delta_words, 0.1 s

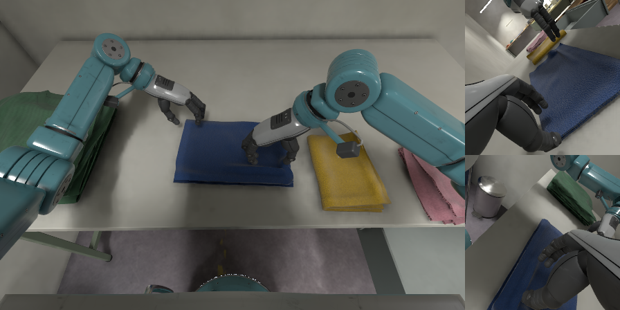R 84 406 251, 10 99 -1, -98 10 14, 54, tips 15 12 124, 21 82 125, 4 81 125. L -125 446 400, 15 99 -1, -99 15 5, 45, tips 15 -17 124, 21 -77 125, 4 -77 125. Base. Head 0 57. Camera 1294, 0 84 54, 100 0 0

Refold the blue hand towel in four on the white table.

R right 0 close 1t500500500i500500500m500500500 L down 3 close 1t500500500i500500500m500500500 B500500500
